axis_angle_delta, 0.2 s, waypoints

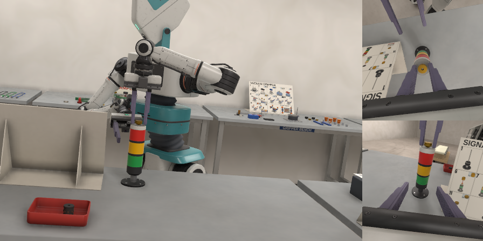R 343 152 136, 50 80 -34, 85 -53 0, 80. L 412 262 236, 0 0 -100, -75 66 0, 33. Base. Camera 1518 1425 514, -74 -65 -16, -67 74 11

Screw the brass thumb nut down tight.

right position: 0.0 0.0 0.0; rotation: -0.02 -0.16 0.99 0.5
left position: 0.0 0.0 0.0; rotation: 0.00 0.00 1.00 54.9
base: 0.0 0.0 0.0
